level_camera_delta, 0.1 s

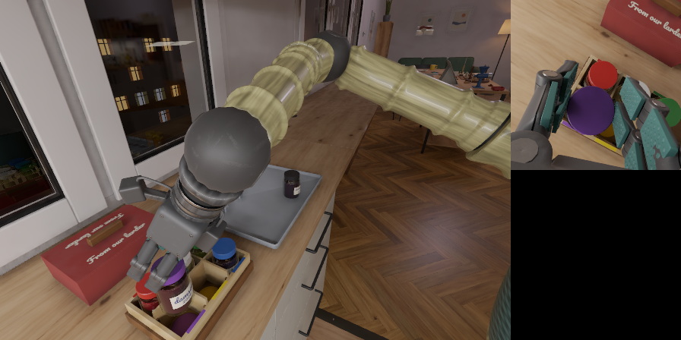R -158 286 268, -55 82 16, 27 -1 96, 49. Base. Camera 1363, -2 46 89, 100 4 0

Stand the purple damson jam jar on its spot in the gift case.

R501532499500500500485 B500500500
